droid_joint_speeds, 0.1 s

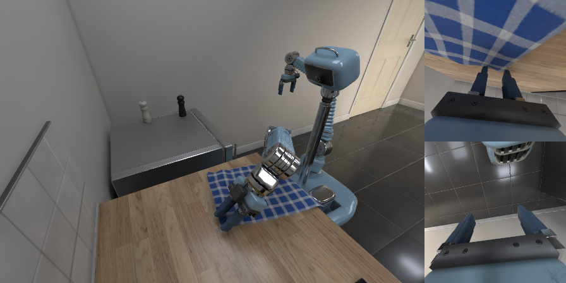R joints -12 12 16 63 -23 114 21, 424 -202 932, 0 0 -100, 0 100 0, 94. L joints 14 -21 -118 50 30 78 -49, -286 660 931, 6 69 -72, -100 5 -4, 34. Torso joints 238. Camera -576 806 1405, 77 -33 -55, -41 -91 -4

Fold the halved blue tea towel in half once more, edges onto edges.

[0.00, 0.00, 0.00, -0.01, 0.00, 0.00, 0.00, 0.00, 0.03, 0.01, 0.02, 0.04, 0.03, -0.02, -0.03, 0.64, -0.001]
